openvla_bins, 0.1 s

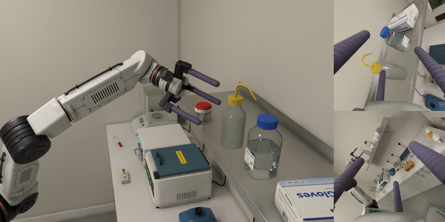R -444 476 339, 93 -10 34, 33 62 -72, 116. L 120 -23 824, 81 46 -37, -56 80 -23, 116. Camera 2014, -2 -90 -43

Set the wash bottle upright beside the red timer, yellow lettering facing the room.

128 128 128 128 128 128 255 125 126 145 137 132 131 255
